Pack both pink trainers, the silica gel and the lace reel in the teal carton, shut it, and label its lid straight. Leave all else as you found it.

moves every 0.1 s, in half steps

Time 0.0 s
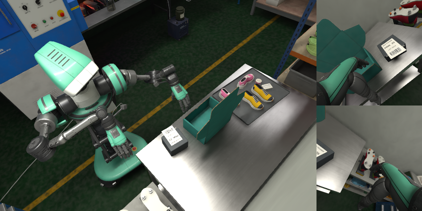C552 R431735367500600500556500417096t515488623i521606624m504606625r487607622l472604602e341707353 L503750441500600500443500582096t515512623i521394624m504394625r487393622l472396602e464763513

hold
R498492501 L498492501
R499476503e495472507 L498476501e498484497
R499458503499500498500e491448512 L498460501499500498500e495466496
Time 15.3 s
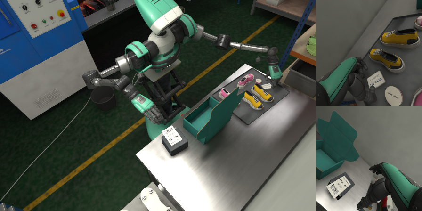C552 R469713396521597484577474441096t515488623i521606624m504606625r487607622l472604602e379708463 L661777496500600500478500598035t515487611i515419612m506456575r490460566l478461560e589738566

L500540503
L500542503
L499538501
L500528500
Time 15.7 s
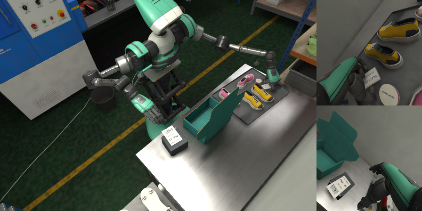C552 R469713397521597484577474441096t515488623i521606624m504606625r487607622l472604602e379708463 L661786497500600500477500597035t515487611i515419612m506456575r490460566l478461560e587740565

L500516500
hold
hold
Lt500501501i500499501
Lt501497497i501502496
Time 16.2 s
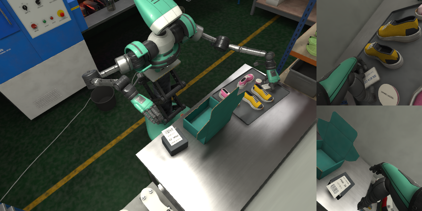C552 R469713397521597484577474441096t515488623i521606624m504606625r487607622l472604602e379708463 L661786497500600499477501597034t515487610i515419611m506456575r490460566l478461560e587740565

L500512500t501495496i501505496
L500508500
Lt501496499i500505500
Lt501495500i501505501
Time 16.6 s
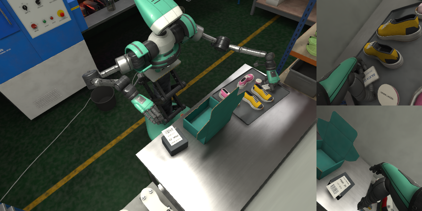C552 R469713396521597484577474441096t515488623i521606624m504606625r487607622l472604602e379708463 L661788497500600500477500597027t516482606i516424607m506456575r490460566l478461560e587741565

L500500503t500498500i500502500m500500499r500500499l501500499
Lt500498500m500500497r500500498l501500498
Li500501499r500500497l501500497
Lm500500497
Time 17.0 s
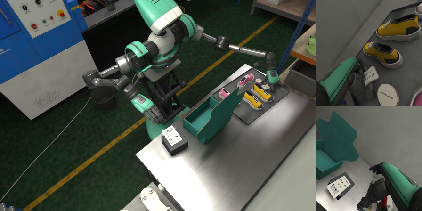C552 R469713396521597484577474441096t515488623i521606624m504606625r487607622l472604602e379708463 L661788497500600500477500597023t516480607i517426607m506456572r490460564l479461557e587741565

Lm500500497r500499498l500499498
Lt500498499i500502500
Lr500499499
hold
hold
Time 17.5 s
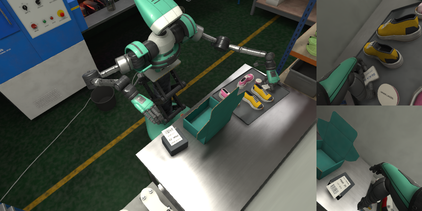C552 R469713396521597484577474441096t515488623i521606624m504606625r487607622l472604602e379708463 L661788497500600500477500597022t516478606i517427607m506456569r490459562l479460556e587741565

L500496500
L500490500
L500484500
L500482500t500498500
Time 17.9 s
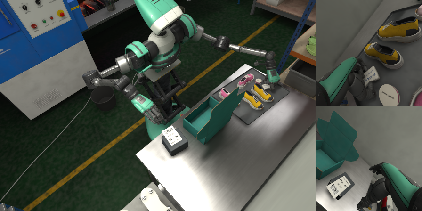C552 R469713396521597484577474441096t515488623i521606624m504606625r487607622l472604602e379708463 L661785497500600500477500597021t516478606i517428607m506456569r490459562l479460556e587740565

L500478500i500501500
L500474500
L500470500i500502500
L500472500
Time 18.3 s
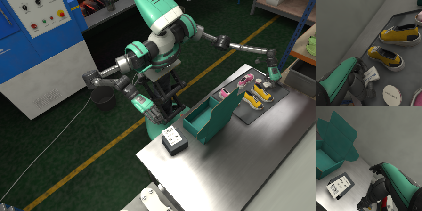C552 R469713396521597484577474441096t515488623i521606624m504606625r487607622l472604602e379708463 L661780497500600500477500597020t516477606i517429607m506456569r490459562l479460556e588739566

L500484500
Lm500500501
Lr500500501l500500501
Lm500500502
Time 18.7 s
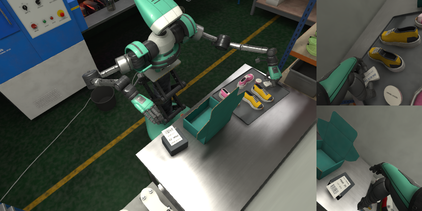C552 R469713396521597484577474441096t515488623i521606624m504606625r487607622l472604602e379708463 L661779497500600500477500597019t516477606i517429607m506456570r490459562l479460556e588739566

Ll500501502
L500484500500498500500m500500502r500501501
L500460500500494500500
L493432498500488500500r500500501
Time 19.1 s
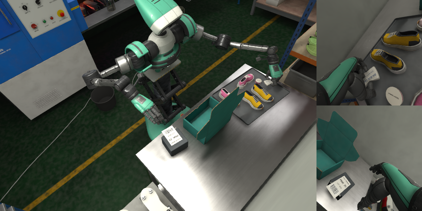C552 R469713396521597484577474441096t515488623i521606624m504606625r487607622l472604602e379708463 L661773497500600500474500597019t516477606i517429607m506456572r490460564l479461558e589738566

L483410494500486500500m500500501
L463410483500486500500r500500501e506492522
L438426470500486500500l500500501
L417456462500488500500
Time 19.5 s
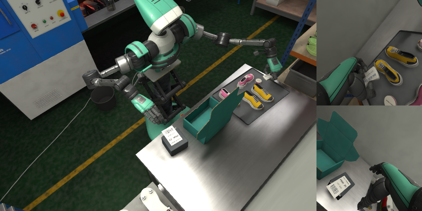C552 R469713397521597484577474441096t515488623i521606624m504606625r487607622l472604602e379709463 L651756492501600500464500593019t516477606i517429607m506456573r491460565l478461558e590737571

L407480457501490501500
L402494454500492503500
L400498453499494501500
L402498454499496501500
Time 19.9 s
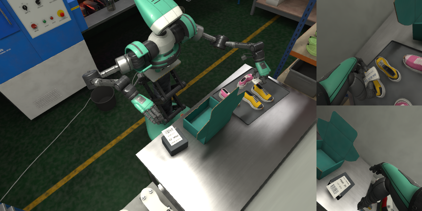C552 R469713396521597484577474441096t515488623i521606624m504606625r487607622l472604602e379709463 L629755482501600500458501591019t516477606i517429607m506456573r491460565l478461559e587743572

L400498455501496501500
L402500454501494501500
L402500454500494500500
L402500451499494501500
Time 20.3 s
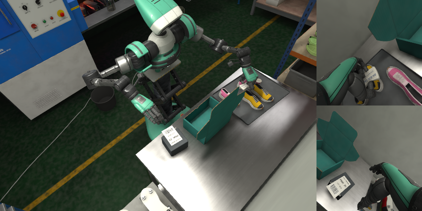C552 R469713396521597484577474441096t515488623i521606624m504606625r487607622l472604602e379709463 L611755474501600500455500589019t516477606i517429607m506456573r491460565l478461559e584748568

L405498449500494503500
L407498444501494501500
L407498442500494500500
L410500439500494500500
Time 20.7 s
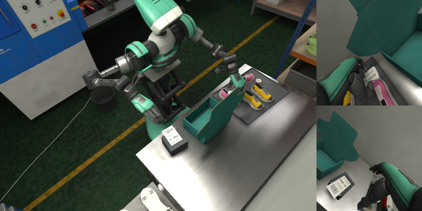C552 R469713396521597484577474441096t515488623i521606624m504606625r487607622l472604602e379709463 L588755460500600500450500587019t516477606i517429607m506456573r491460565l478461559e580750556

L413498436500496500500
L416500433500496500500
L416500431500494500500
L417498429500494500500e472472431
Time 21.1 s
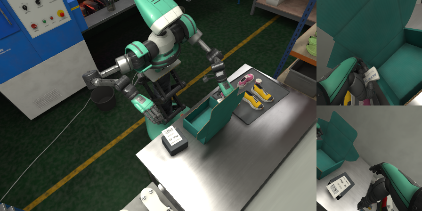C552 R469713396521597484577474441096t515488623i521606624m504606625r487607622l472604602e379709463 L569755445500600500446500584019t516477606i517429607m506456573r491460565l478461559e572749541

L419498428500494500500e485450436
L421500428499494501500e478450437
L420500429499494501500e455464433
L417502429499494501500e442468433
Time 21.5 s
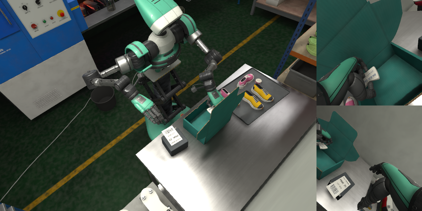C552 R469713396521597484577474441096t515488623i521606624m504606625r487607622l472604602e379709463 L552755429500600501442499582019t516477606i517429607m506456573r491460565l478461559e566739526

L419508428499494499500e445454436
L424526434499492499500e455448447
L435552443499492501500e455456457
L454578458499492501500e463472471
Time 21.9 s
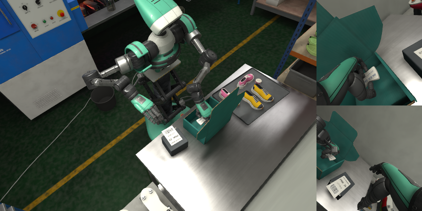C552 R469713396521597484577474441096t515488623i521606624m504606625r487607622l472604602e379709463 L537763416500600501438500578019t516477606i517429607m506456573r491460565l478461559e554730514

L473594476499490501500e474486483
L488596489499492501500e483498491
L494584497499494501500e488500492
L497566500500496500500e489504497
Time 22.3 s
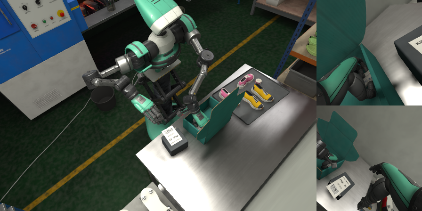C552 R469713396521597484577474441096t515488623i521606624m504606625r487607622l472604602e379708463 L534781413500600500434500575019t516477606i517429607m506456573r491460565l478461559e549728512

L499546499e487510498
L499526499e492510500
L499512501
hold
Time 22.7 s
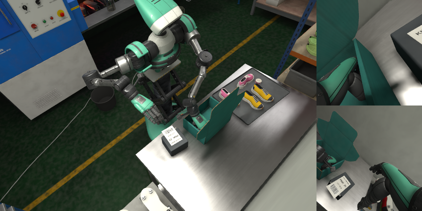C552 R469713396521597484577474441096t515488623i521606624m504606625r487607622l472604602e379709463 L534788413500600500433500574019t516477606i517429607m506456573r491460565l478461559e548729511

hold
hold
Lt501501501i500499501
Lt500504501i499496500m500500501r500500501
Lt499507501i499494500l501500501
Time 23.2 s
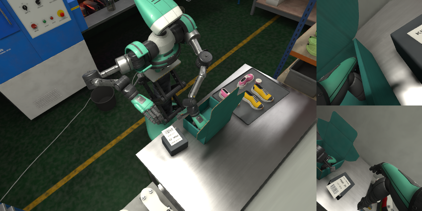C552 R469713396521597484577474441096t515488623i521606624m504606625r487607622l472604602e379709462 L534788413500600500433500574022t517479607i516427608m506456573r491460565l478461559e548729511

Lt499507501i499494500m500500501
hold
L500498500t500502500
hold
hold
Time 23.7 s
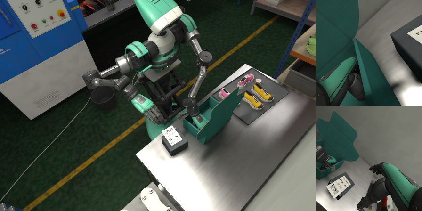C552 R469713396521597484577474441096t515488623i521606624m504606625r487607622l472604602e379709462 L534788413500600500433500574031t516485607i516422608m506456574r491460566l479461560e548729511

L500486500
L500464500
L500436506
L498414513
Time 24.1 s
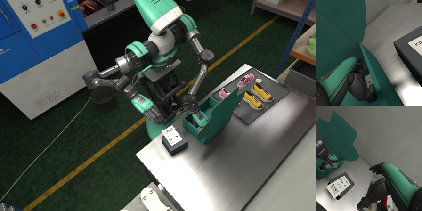C552 R469713396521597484577474441096t515488623i521606624m504606625r487607622l472604602e379709462 L534778414500600500433500575031t516485607i516422608m506456574r491460566l479461560e550727511

L498402521e535446506
L493400528e536434507
L494410529e531434507
L495428524e521444508
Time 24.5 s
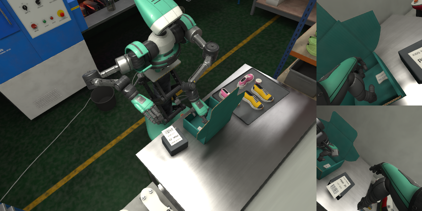C552 R469713397521597484577474441096t515488623i521606624m504606625r487607622l472604602e379709463 L533758419500600500433501575031t516485607i516422608m506456574r491460566l479461560e557714513

L498454515e512464508
L498480507
hold
hold
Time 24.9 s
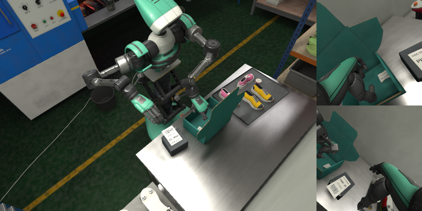C552 R469713396521597484577474441096t515488623i521606624m504606625r487607622l472604602e379708463 L532754421500600500433500574031t516485607i516422608m506456574r491460566l479461560e558710513

hold
Lt500500501i500499502m500500501
Lt501505509i501492511m499499514
Lt502514515i503482516m499487535
Lt500522514i507477513m499456547
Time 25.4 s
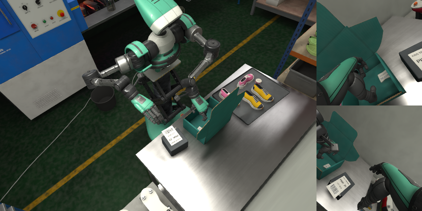C552 R469713396521597484577474441096t515488623i521606624m504606625r487607622l472604602e379708463 L532754421500600500433500574042t517490616i516412619m505456590r491460566l479461560e558710513

Lt497521507i506486506m501446535
Lt501514501i505495501m501452515
Lt499506500i502497500m501475502
Lm501489500
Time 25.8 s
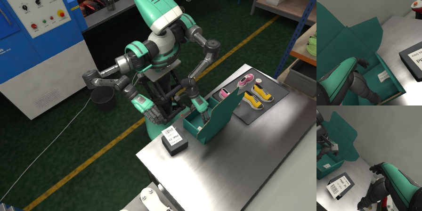C552 R469713396521597484577474441096t515488623i521606624m504606625r487607622l472604602e379708463 L532754421500600500433500574096t516511623i523397625m506400626r491460566l479461560e558710513

hold
L504498504500498500500t499493501i500502501m500503500
L533498524500494500500t500488501i500507501m500510500
L563500546500488500500t500485501i500512501m500511500
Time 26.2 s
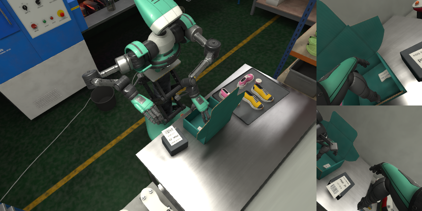C552 R469713396521597484577474441096t515488623i521606624m504606625r487607622l472604602e379708463 L535754423500600500432500573092t515505624i523398625m506399625r491460566l479461560e561710515

L582500561500484500500t500487500i500512500m500512500
L587500567500482500500t500489500i500510500m500512500e568500554
L589500565500482500500t500494500i500509500m500510500e564496558
L589500565501482501500t500492500i500502500m500502500e559500565
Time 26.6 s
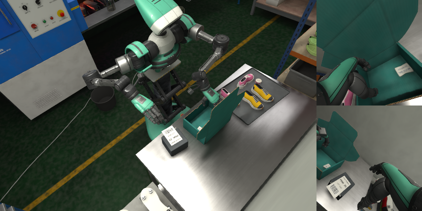C552 R469713397521597484577474441096t515488623i521606624m504606625r487607622l472604602e379709462 L553754436500600499423501564063t515491624i523413626m506414626r491460566l479461560e576711527

L587496567501482501500t500486499i500504500m500504499r499500498l500500498e553500568
L587500567501482499500t499500500m500502500r499500500l499500500e546500566
L587500567501482499500t500498500m500504500l499500500e542500567
L587500564503482500500t500507500m500501500l500500501e536500567
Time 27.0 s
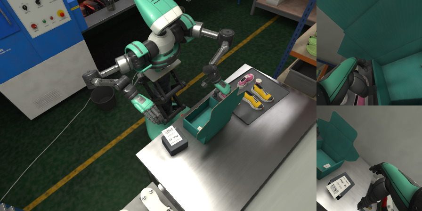C552 R469713397521597484577474441096t515488623i521606624m504606625r487607622l472604602e379708463 L572754451500600499415501553054t515485624i523416626m506417625r490460565l478461559e586711542

L587500564501482501500e532500568
L587498564500482500500t500504500m500499500
L587498567501482499500
L587500567501482499500
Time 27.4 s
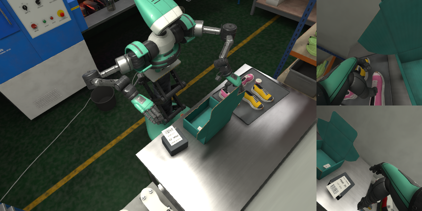C552 R469713396521597484577474441096t515488623i521606624m504606625r487607622l472604602e379709463 L591753465500600500409500541057t515489624i523417626m506417625r490460566l478461560e593711557

L587500567500480500500
L587500564500480500500e511494563
L587498564501482499500e507492558
L589498565501482499500e504496558
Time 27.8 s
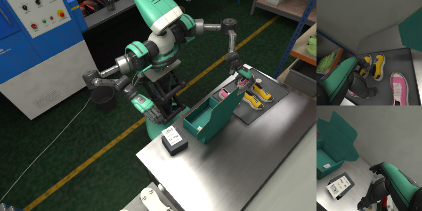C552 R469713396521597484577474441096t515488623i521606624m504606625r487607622l472604602e379709463 L610754479500600500404500528058t515489624i523417626m506417625r490460566l478461560e595711571

L587500567500482500500e501498555
L586502565500482500500
L587498564501482499500
L587500564501482499500
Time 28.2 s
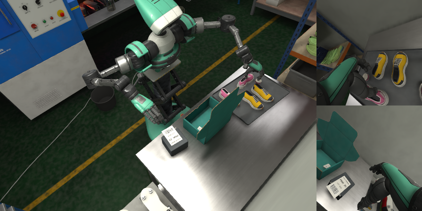C552 R469713397521597484577474441096t515488623i521606624m504606625r487607622l472604602e379708463 L628754493500600500401500515058t515489624i523417626m506417625r490460566l478461560e595711582

L586510565500478500500
L580526562500476500500
L567552550500470500500e498510510
L549574536501466499500e500514492
